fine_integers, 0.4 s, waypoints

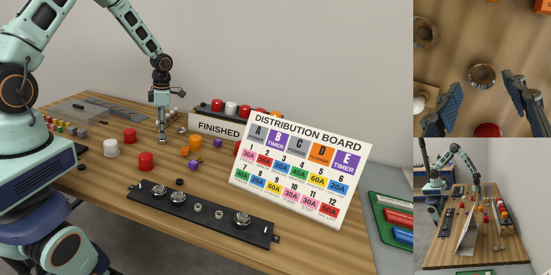R 493 -133 62, -1 0 -100, -83 -56 1, 62. Base. Camera -302 -611 558, 82 29 -49, 37 -93 8
49337,-13261,6214,27716,-14782,-165,6196,0,0,0

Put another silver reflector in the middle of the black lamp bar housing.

49317,-13494,2524,27715,-14785,-155,6198,-1,-13,0
